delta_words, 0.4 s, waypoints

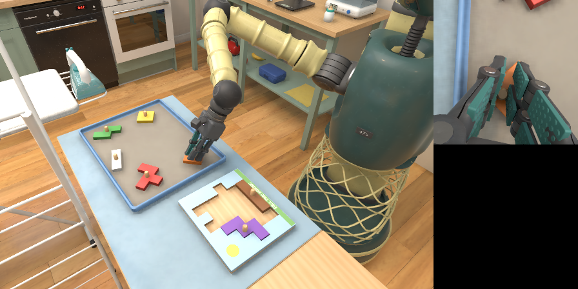R -71 684 709, -45 87 -20, -41 0 91, 12. Base. Camera 732, 0 67 74, 100 0 0

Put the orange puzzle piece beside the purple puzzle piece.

R right 10 up 40 near 20 tipaway 0 close 12 B500500500
